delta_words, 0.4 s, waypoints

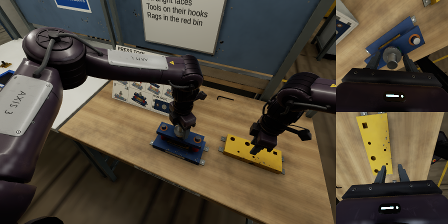R 322 534 295, 0 100 0, -40 0 -92, 33. L 50 531 373, 0 100 0, 47 0 -88, 64. Base. Camera 667, 0 75 66, 100 0 0

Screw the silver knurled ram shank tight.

R right 0 tipaway 0 L right 0 ccw 6 close 22 B500500500
